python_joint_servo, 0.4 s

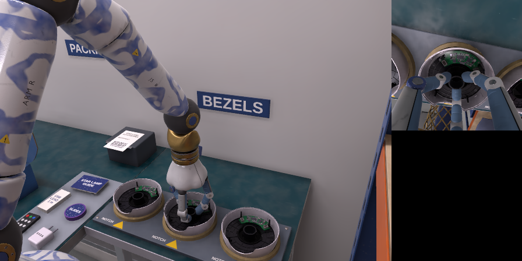R joints 32 28 -14 120 12 33 84, 340 -271 39, 0 0 -100, -76 -66 0, 21, tips 0 -19 145, 16 9 146, -16 9 145. Torso joints 501. Base. Camera -236 -281 557, 88 -3 -47, -6 -100 -6
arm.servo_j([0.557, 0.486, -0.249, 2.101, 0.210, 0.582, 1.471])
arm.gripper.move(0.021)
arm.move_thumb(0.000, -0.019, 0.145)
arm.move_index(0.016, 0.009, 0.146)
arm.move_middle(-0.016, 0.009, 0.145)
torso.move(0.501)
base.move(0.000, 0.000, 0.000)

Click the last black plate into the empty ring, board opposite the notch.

arm.servo_j([0.560, 0.491, -0.247, 2.102, 0.213, 0.576, 1.469])
arm.gripper.move(0.025)
arm.move_thumb(0.000, -0.021, 0.145)
arm.move_index(0.018, 0.010, 0.146)
arm.move_middle(-0.018, 0.010, 0.146)
